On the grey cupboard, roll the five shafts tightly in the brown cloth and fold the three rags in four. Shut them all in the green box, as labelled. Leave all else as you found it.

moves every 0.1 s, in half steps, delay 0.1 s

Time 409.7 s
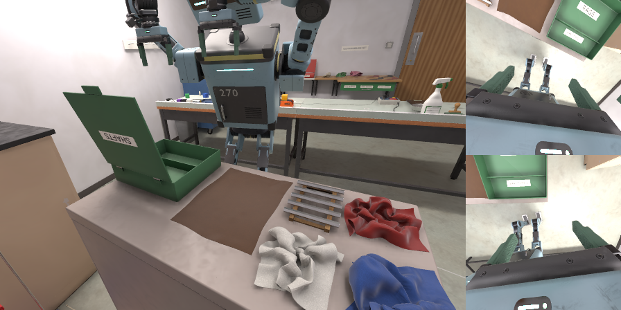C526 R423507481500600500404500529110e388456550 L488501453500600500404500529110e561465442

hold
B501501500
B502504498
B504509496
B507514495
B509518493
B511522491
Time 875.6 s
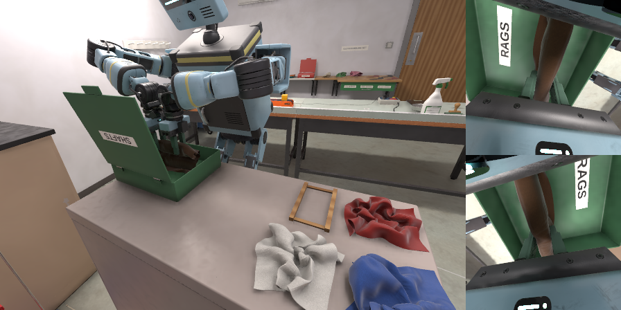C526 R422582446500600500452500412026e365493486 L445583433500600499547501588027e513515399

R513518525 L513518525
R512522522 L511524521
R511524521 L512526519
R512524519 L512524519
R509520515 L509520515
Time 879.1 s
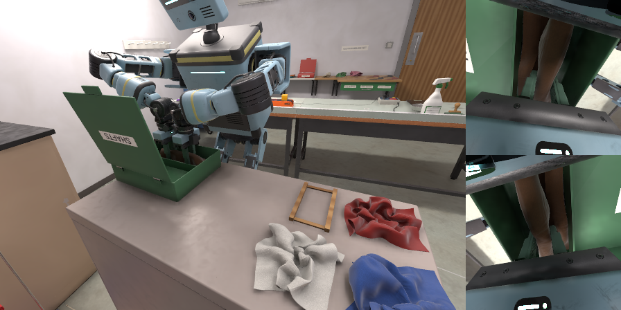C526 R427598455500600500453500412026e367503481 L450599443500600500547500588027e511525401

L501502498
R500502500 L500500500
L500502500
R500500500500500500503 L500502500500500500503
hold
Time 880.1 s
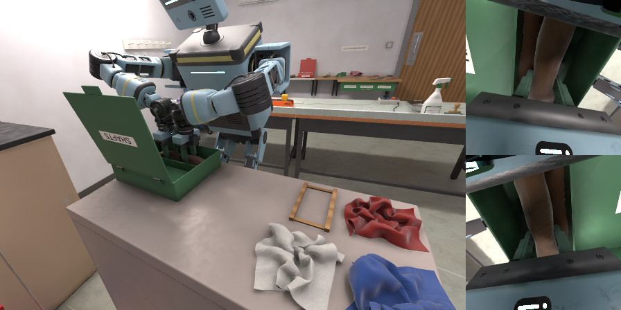C526 R427599455500600500453500412040e367503481 L450600442500600499547501588040e512525400

hold
R500500500500500500503 L500500500500500500503
L500500500
hold
hold
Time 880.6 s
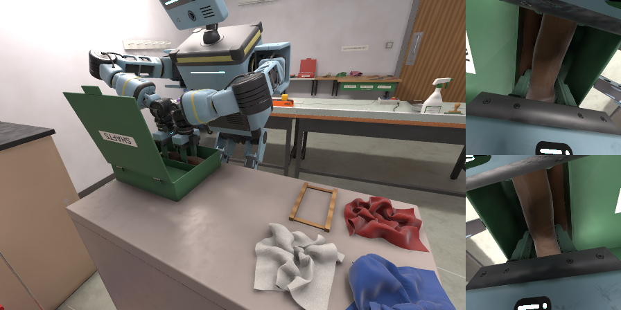C526 R427599455500600500453500412046e367503481 L450600442500600499547501588046e512525400

hold
hold
hold
R498498499
hold
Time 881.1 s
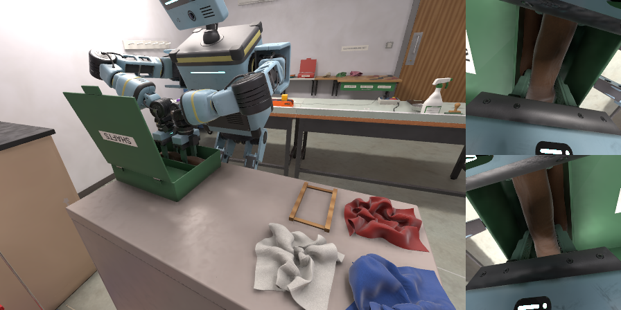C526 R427599455500600500453500412046e367503481 L450600442500600499547501588046e512525400

R500500500
hold
R502500501500500500497
R500500500500500500490
hold
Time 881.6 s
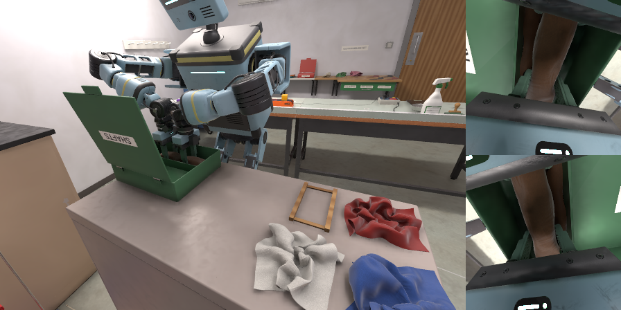C526 R427599455500600500452500412040e367503481 L450600442500600499547501588046e512525400

R500500500502500501506
hold
hold
hold
hold
R500500500500500500503 L500500500500500500503
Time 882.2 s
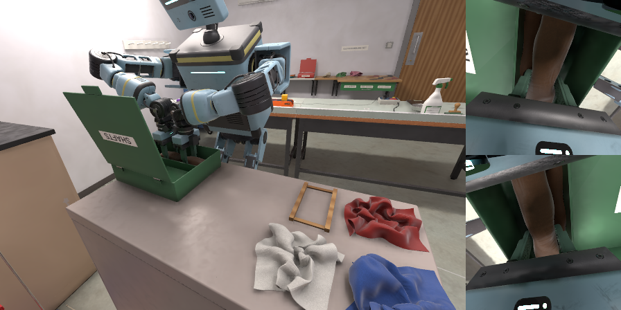C526 R427599455500600501452500412046e367503481 L450600442500600499547501588046e512525400

R500502500500500500506 L500500500500500500506
hold
R501500498500500500503 L500500500501498498503
hold
hold
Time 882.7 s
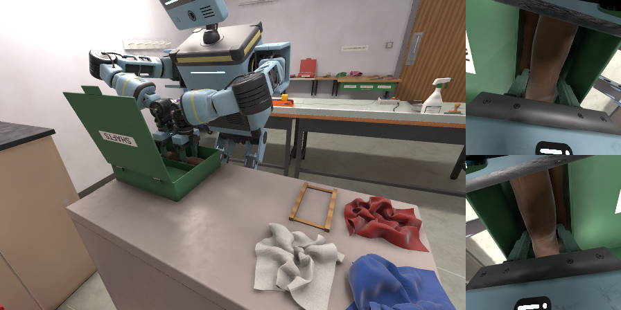C526 R427599455500600501452500412055e367504480 L450600442500600500547500588055e512525400

R500496500 L500496500
R500494500 L500494500
R500492500 L500492500
R500492500 L500490500
R500486500 L500486500
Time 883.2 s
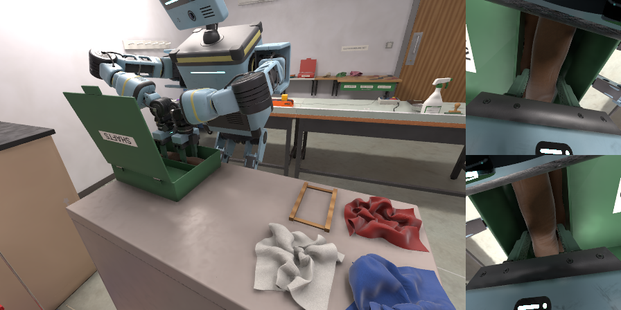C526 R427597455500600500452500412055e367502481 L450598442500600500547500589055e512524400

R502482501 L500482500
R500480500 L500480500
R500478500 L500480500
R500478500 L498478499
R500480500 L500478500
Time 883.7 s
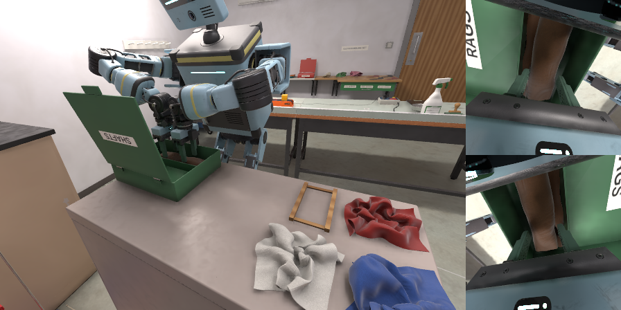C526 R427593455500600500452500412055e366500482 L450594442500600500547500589055e512522400

R500478500 L500478500
R500476500 L500476500
R500476500e498480506 L500476500
R500476500e500480507 L500478500e500490500
Re500488504 L500486500e501488498
